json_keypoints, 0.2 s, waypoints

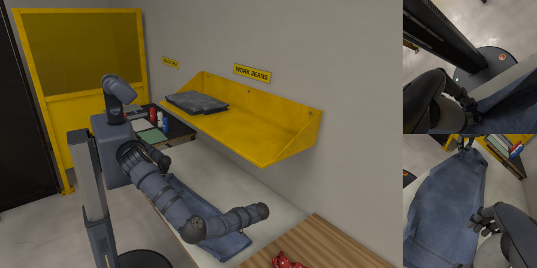R 447 -383 908, -2 9 -100, -12 99 9, 60, tips 15 9 125, 21 84 125, 4 84 125, -13 85 121, -27 87 109. L 241 127 807, 24 5 -97, 95 18 24, 0, tips 16 -36 126, 21 -49 125, 9 -50 127, -13 -47 121, -28 -49 109. Base. Camera -91 -1075 1832, 41 79 -45, 89 -46 1
{"right": {"points": [449.0, -393.4, 1027.8, 451.7, -422.4, 904.7, 442.0, -343.2, 911.9], "thumb": [15.3, 9.2, 124.6], "index": [21.2, 84.2, 125.4], "middle": [4.2, 84.4, 125.4], "ring": [-12.6, 84.5, 121.4], "little": [-27.3, 87.3, 109.3]}, "left": {"points": [212.4, 121.5, 923.8, 250.5, 128.9, 809.8, 231.4, 125.4, 805.0], "thumb": [16.0, -35.5, 125.9], "index": [21.0, -49.0, 125.1], "middle": [8.5, -49.8, 126.6], "ring": [-12.8, -47.1, 121.3], "little": [-27.9, -48.5, 109.3]}, "base": [0.0, 0.0, 0.000]}

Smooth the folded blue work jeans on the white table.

{"right": {"points": [449.2, -393.5, 1027.7, 451.8, -422.4, 904.6, 442.1, -343.3, 911.8], "thumb": [15.3, 9.0, 124.6], "index": [21.2, 84.0, 126.0], "middle": [4.2, 84.6, 125.5], "ring": [-12.6, 84.7, 121.4], "little": [-27.2, 87.2, 109.3]}, "left": {"points": [207.8, 120.4, 917.5, 247.2, 126.4, 803.9, 228.1, 123.2, 798.9], "thumb": [19.1, -72.1, 109.6], "index": [19.5, -34.9, 118.4], "middle": [5.3, -38.5, 120.4], "ring": [-12.7, -47.3, 121.1], "little": [-27.8, -49.3, 109.3]}}
